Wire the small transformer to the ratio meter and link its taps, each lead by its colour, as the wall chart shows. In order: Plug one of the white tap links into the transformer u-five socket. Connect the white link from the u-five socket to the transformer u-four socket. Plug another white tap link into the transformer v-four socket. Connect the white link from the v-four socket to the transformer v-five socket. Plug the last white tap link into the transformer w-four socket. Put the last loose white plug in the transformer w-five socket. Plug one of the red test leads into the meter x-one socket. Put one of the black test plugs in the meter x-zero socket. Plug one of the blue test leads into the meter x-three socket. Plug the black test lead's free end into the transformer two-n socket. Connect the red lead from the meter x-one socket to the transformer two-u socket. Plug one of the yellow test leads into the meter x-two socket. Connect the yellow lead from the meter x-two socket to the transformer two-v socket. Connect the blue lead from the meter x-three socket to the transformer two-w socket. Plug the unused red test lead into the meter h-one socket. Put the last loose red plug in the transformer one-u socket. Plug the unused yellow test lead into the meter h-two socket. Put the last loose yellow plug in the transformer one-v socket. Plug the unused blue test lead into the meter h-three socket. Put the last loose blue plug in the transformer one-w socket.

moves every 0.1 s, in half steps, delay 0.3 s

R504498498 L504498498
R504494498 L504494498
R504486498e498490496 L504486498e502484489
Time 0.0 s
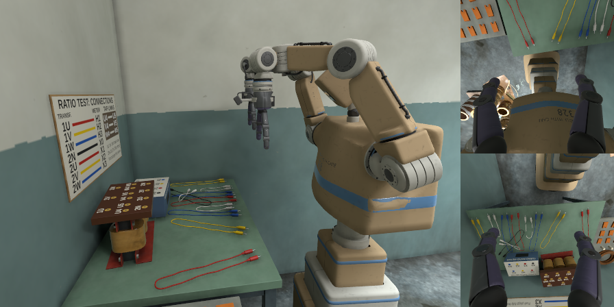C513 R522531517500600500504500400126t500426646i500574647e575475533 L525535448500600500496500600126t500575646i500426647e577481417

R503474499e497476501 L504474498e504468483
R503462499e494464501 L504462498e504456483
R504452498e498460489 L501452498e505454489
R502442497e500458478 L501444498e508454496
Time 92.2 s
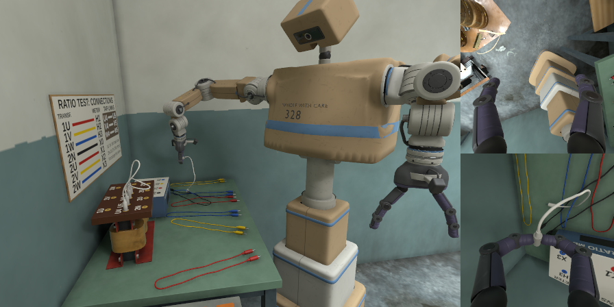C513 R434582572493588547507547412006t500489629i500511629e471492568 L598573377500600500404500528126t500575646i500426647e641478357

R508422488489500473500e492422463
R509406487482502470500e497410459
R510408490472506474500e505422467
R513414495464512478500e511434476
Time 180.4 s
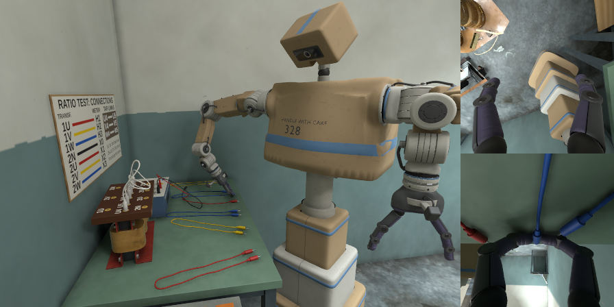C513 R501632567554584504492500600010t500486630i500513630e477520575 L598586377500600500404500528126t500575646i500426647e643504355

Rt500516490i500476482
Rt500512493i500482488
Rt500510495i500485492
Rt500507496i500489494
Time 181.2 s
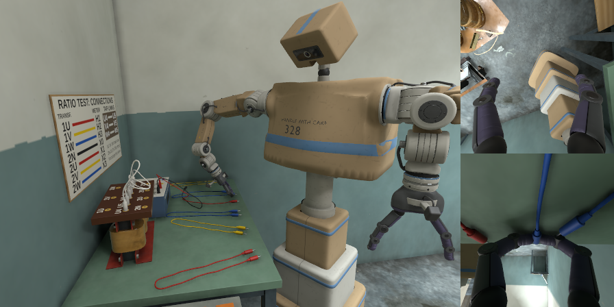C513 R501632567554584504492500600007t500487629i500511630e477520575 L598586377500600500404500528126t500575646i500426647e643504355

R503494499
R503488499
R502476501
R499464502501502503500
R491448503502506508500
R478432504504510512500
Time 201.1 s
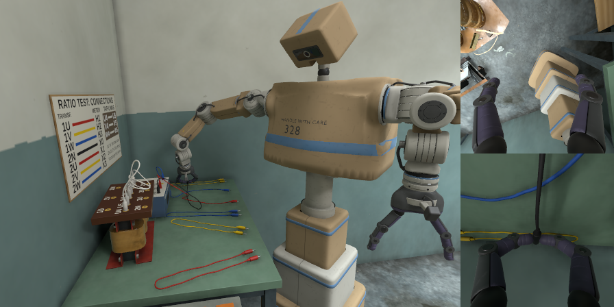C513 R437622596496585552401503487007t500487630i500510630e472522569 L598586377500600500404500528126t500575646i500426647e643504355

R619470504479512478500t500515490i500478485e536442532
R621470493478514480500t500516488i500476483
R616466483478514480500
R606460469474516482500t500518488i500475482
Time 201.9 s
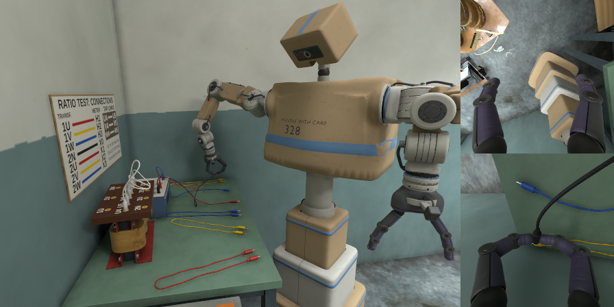C513 R482609593526593525404527498007t500487630i500510630e486495582 L598586377500600500404500528126t500575646i500426647e643504355

R500436405467510506500
R487440399464508509500
R474446397465506512500e543486512
R465450396465504512500e533498513
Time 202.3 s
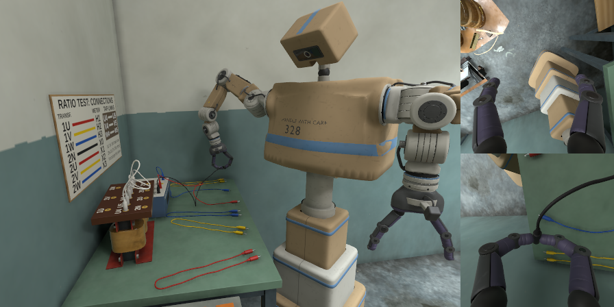C513 R490596575527596501404527500007t500487630i500511630e497483584 L598586377500600500404500528126t500575646i500426647e643504355

R458454396467504513500e519508511
R455460396467504513500
R453466395468504515500
R450472393468504515500
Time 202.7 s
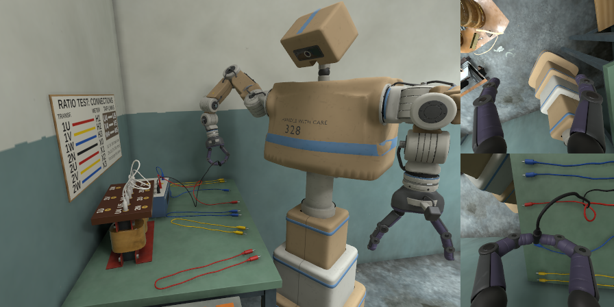C513 R484585553518596477402518498007t500487630i500511630e506479586 L598586377500600500404500528126t500575646i500426647e643504355

R449480394470504516500
R446488395471506517500
R447500398473510518500
R447514401476514520500
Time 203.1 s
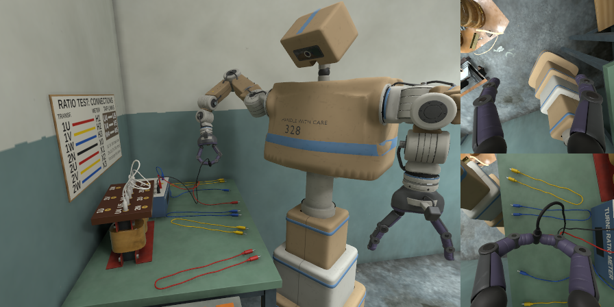C513 R471579527507589454400507498007t500487630i500511630e504485589 L598586377500600500404500528126t500575646i500426647e643504355

R447524401478520521500
R449528397479526520500
R453530395480532522500
R458526396481536524500
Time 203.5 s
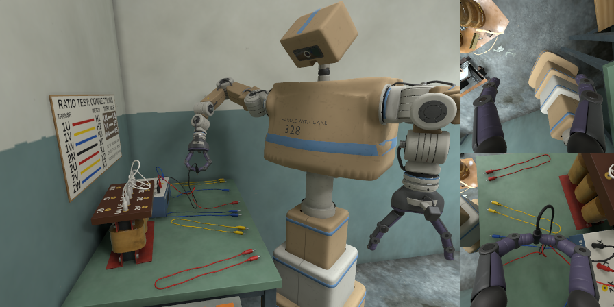C513 R461581508493581442400496505007t500487630i500511631e496493588 L598586377500600500404500528126t500575646i500426647e643504355

R465518396481542521500
R474510400483546518500
R482500405484550513500
R490486413485552511500
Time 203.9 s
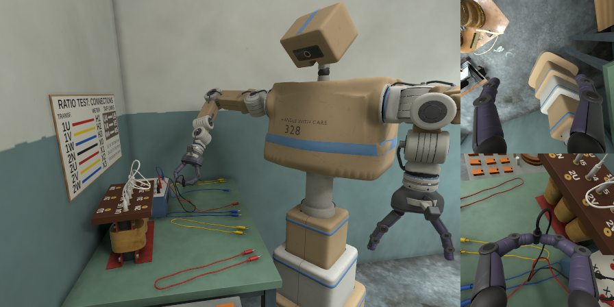C513 R450587485469570435406484529007t500487630i500511631e482506580 L598586377500600500404500528126t500575646i500426647e643504355

R496480434488544506500
R503482461493530503500i500473480
R504482473494520501500
R509484472494512501500t500517489i500475482e497542466
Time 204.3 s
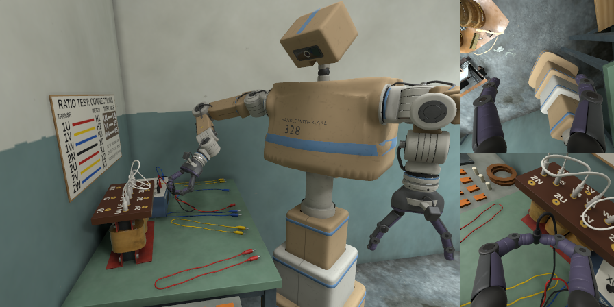C513 R446586466442559444423482561007t500487630i500511631e468522563 L598586377500600500404500528126t500575646i500426647e643504355

R505484479497512501500t500513492i500480487e516570484
R499484487497516501500t500510494i500485491e528580490
R492480490494518501500t500509494i500486492e531580483
R492476483494520501500t500510493i500484490
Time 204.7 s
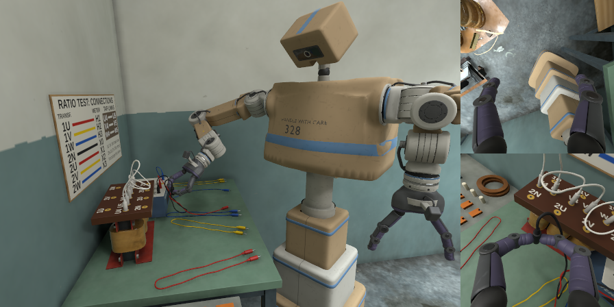C513 R447583460435557449431485571007t500487631i500511631e465531553 L598586377500600500404500528126t500575646i500426647e643504355

R487456469491534499500t500509494i500486492
R485440455486544495500t500510493i500484490
R479434449483546496500t500512492i500482488
R470440448487540498500t500514491i500479486
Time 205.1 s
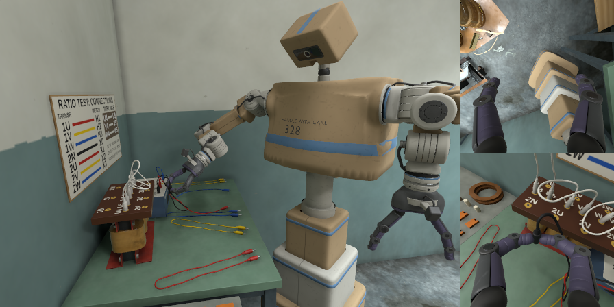C513 R445579457429555457442487580007t500487631i500510631e471547549 L598586377500600500404500528126t500575646i500426647e643504355

R464458453491528499500t500515489i500477483
R461478458493518500500t500514490i500479485
R462496467494510501500t500515490i500477484
R465510473t500517488i500475481e486480481
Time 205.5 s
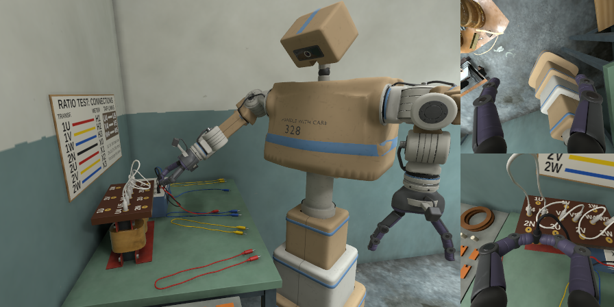C513 R438567445420555476470498595007t500487631i500511631e472556523 L598586377500600500404500528126t500575646i500426647e643504355

R469522481t500518487i500473480e487482494
R475526490e492488502
R483524496e496492502
R488518499i500474480e496496502
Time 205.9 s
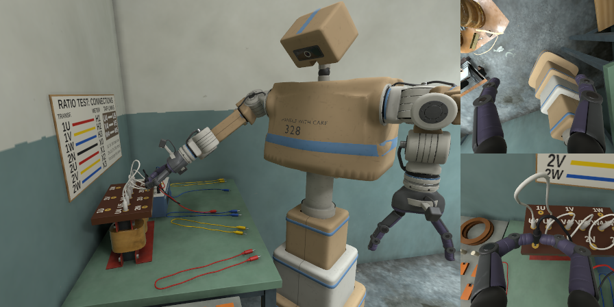C513 R431568439419554479475500597007t500487631i500511631e470553517 L598586377500600500404500528126t500575646i500426647e643504355

R494512501t500514490i500478485e497498501
R499506502t500511493i500483490e501500498
Rt500509494i500486492e501500498
R502498501
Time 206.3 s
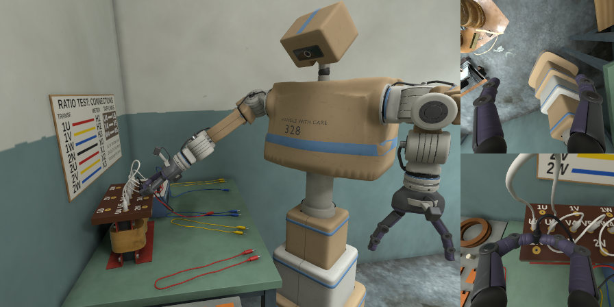C513 R427574438419554479475500597007t500487631i500510631e469551518 L598586377500600501404500528126t500575646i500426647e643504355

hold
hold
hold
hold
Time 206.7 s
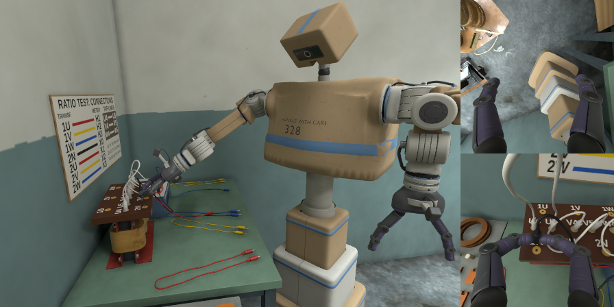C513 R427574438419554478474500597007t500487631i500510631e469551518 L598586377500600501404500528126t500575646i500426647e643504355

hold
R501498506
hold
R501498503
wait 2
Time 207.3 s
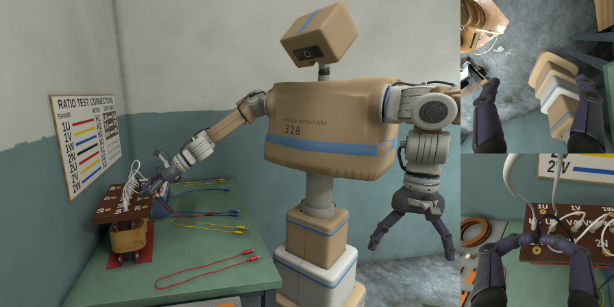C513 R427574438419554478474500597007t500487631i500510631e469551518 L598586377500600501404500528126t500575646i500426647e643504355

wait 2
R503500502502500501500
R505504503503500502500
R505506503503500502500
R505508503502500504500
R505506503502500504500
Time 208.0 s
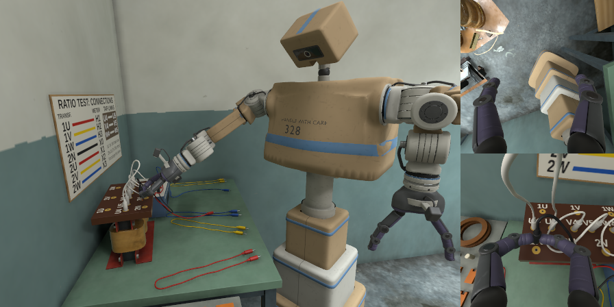C513 R427575438419554479474500597007t500487631i500510631e469551518 L598586377500600501404500528126t500575646i500426647e643504355

R507506505505500503500
R505508503503500502500
R503510502
R502510501
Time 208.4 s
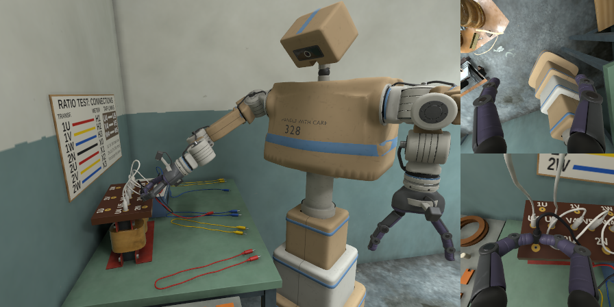C513 R428577438417552480474497597007t500487631i500510631e467549518 L598586377500600501404500528126t500575646i500426647e643504355

R501508503
R501508503
R501510503
R502510501
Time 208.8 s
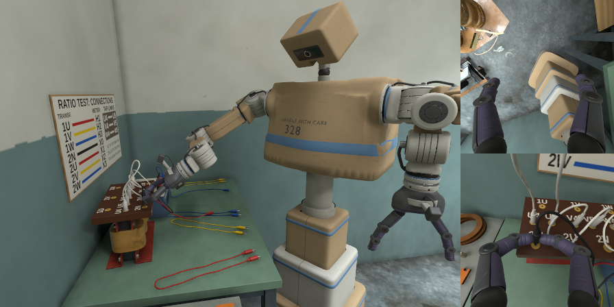C513 R429579438417552481475495597007t500487631i500510631e467548517 L598586377500600501404500528126t500575646i500426647e643504355

R503510502
R502510501t500510494i500484491
R501512503t500512492i500482488
R501514503t500514491i500479486
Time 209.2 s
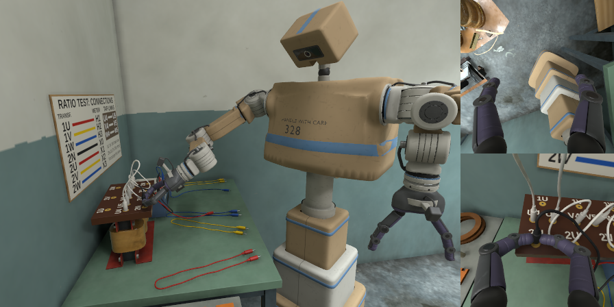C513 R429581438417552481475495597007t500487631i500510631e467548517 L598586377500600500404500528126t500575646i500426647e643504355

R501514503t500515490i500477484
R501516503t500517489i500475482
R501518503t500518487i500473479
R501518503
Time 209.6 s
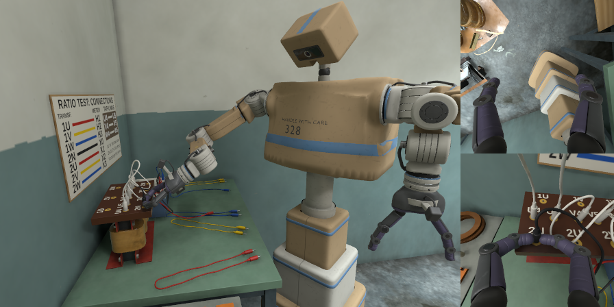C513 R429583438417552480475496597007t500487630i500511631e467547517 L599586377500600501404500528126t500575646i500426647e643504355

R501520503
R499498502500500500500
hold
R499494502
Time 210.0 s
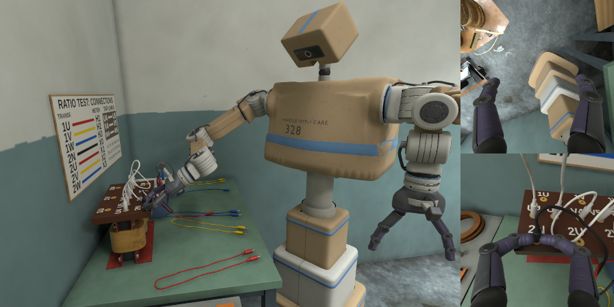C513 R429584438417551480475496597007t500487630i500511631e467547517 L599586377500600501404500528126t500575646i500426647e643504355

hold
hold
hold
R499492502
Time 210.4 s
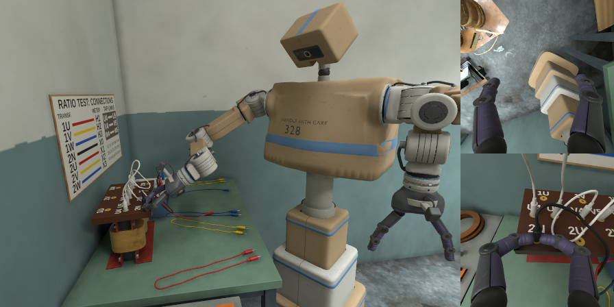C513 R429585438417552480475496597007t500487630i500511631e467547517 L598586377500600501404500528126t500575646i500426647e643504355

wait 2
R499494502
R499498502
R499502502
R499506502
R499510502
R499512502
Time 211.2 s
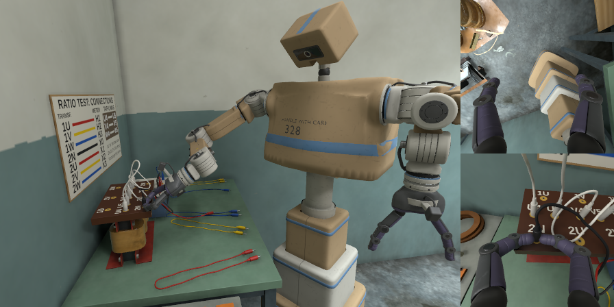C513 R429585438416551480475496597007t500487630i500511631e467547517 L599586377500600500404500528126t500575646i500426647e643504355

R499510502
R498502503
R498500503
R496498502
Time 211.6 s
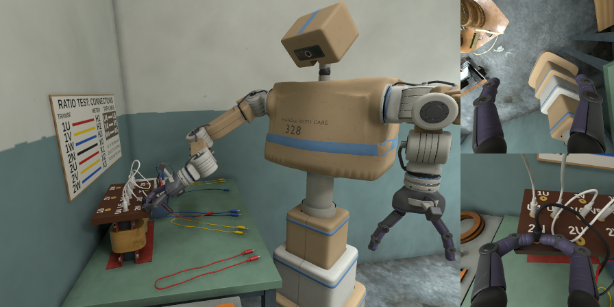C513 R429585438416551480475497597007t500488630i500511631e467547516 L599586377500600501404500528126t500575646i500426647e643504355

hold
hold
hold
R501498503
hold
